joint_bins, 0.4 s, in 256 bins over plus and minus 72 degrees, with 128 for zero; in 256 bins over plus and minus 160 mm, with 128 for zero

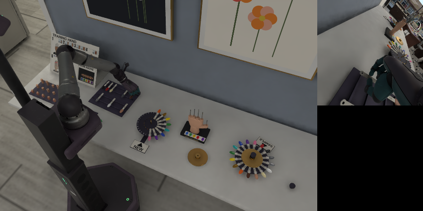R joints -48 83 -44 82 18 39 101, 550 46 39, -1 0 -100, 11 -99 0, 1, tips 18 35 106, 19 57 108, 6 45 63, -10 42 56, -22 41 51. Torso joints 812. Base. Camera -384 -880 1501, 50 39 -78, 57 -82 -4

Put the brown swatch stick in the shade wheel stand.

135 114 136 159 109 70 89 2 128 128 128 128 128 128 128 128 128 128 128 128 128 128 128 128 128 128 128
